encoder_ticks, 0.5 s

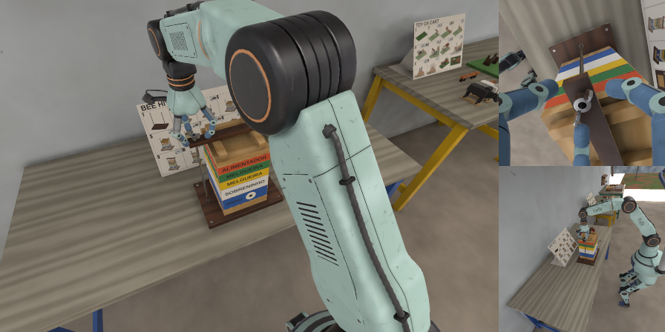R joints -2 27 72 -1 73 62, 561 17 1088, 0 0 -100, 50 -86 1, 56, tips 0 -35 147, 30 18 146, -32 19 146. Torso joints 272. Base. Camera 40 167 1521, 57 -37 -74, -54 -84 0
2026,2352,2869,2041,2877,2752,56,0,-35,147,30,18,146,-32,19,146,272,0,0,2048

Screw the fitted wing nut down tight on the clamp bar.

2044,2406,2765,2049,2927,2694,54,0,-35,147,31,18,146,-30,17,147,272,0,0,2048
